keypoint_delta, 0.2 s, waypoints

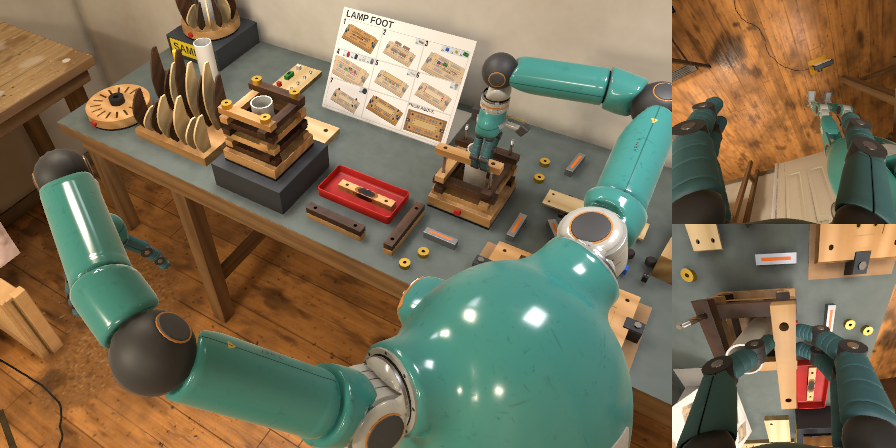R 296 920 1057, 1 100 -1, -56 0 -83, 18, tips 0 -17 145, 12 18 146, -12 18 146. L -391 754 601, 0 100 1, 84 -1 54, 126, tips 0 75 145, 12 -74 147, -12 -74 147. Base. Camera 1112, -4 73 69, 100 5 0

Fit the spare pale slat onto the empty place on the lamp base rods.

R500503500492499488508499513t500517493i500485494m500484494 B500500500
